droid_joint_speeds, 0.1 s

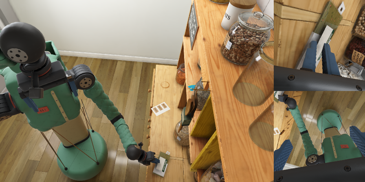R joints 154 14 -106 83 -29 102 -114, 536 95 1667, 0 0 -100, 0 -100 0, 110. L joints 6 16 0 123 -24 -101 139, 663 461 887, 39 62 -68, 36 58 73, 12. Torso joints 721. Camera 952 145 2125, -55 31 -78, 49 87 0

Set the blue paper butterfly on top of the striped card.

[0.00, 0.00, 0.00, 0.00, 0.00, 0.00, 0.00, 0.00, 0.06, -0.08, 0.06, 0.10, 0.11, -0.19, -0.08, 0.89, 0.000]
